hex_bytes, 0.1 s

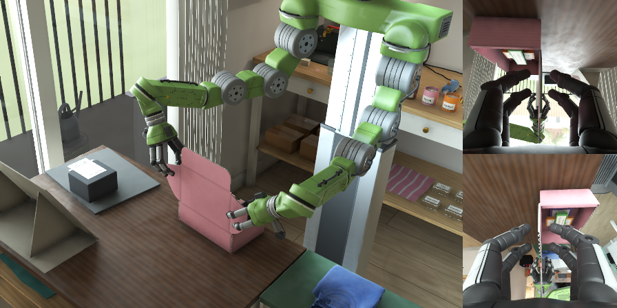R -132 904 1410, 36 87 -34, 69 0 73, 27, tips 18 -21 147, 18 23 146, -18 22 147, -18 -22 147. L 69 931 1226, -58 62 53, -68 0 -74, 29, tips 18 23 146, 18 -22 147, -18 -22 147, -18 22 146. Base. Camera 1968, 3 51 86, 100 -5 0

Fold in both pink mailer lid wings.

800800800800800800DA78008158008007F08008007F0800800810800800800800800800800D508007F2800800810800800810800800800800800800800
